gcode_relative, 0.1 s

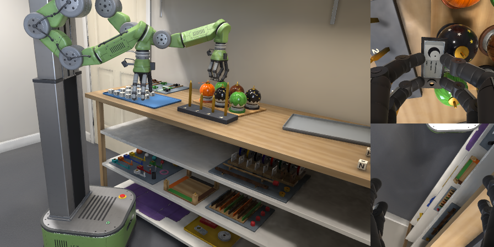R 350 -169 160, 0 0 -100, 0 100 0, 126, tips 18 -74 147, 18 74 147, -18 74 147, -18 -74 147. L 668 198 177, -1 0 -100, 70 71 0, 18, tips 18 17 146, 18 -17 146, -18 -18 146, -18 18 147. Base. Camera 668 -1439 478, -9 94 -33, 99 11 4

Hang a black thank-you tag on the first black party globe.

T2 G91 G1 X0.0 Y0.0 Z0.0 A0.0 B0.0 C0.0 S3.1
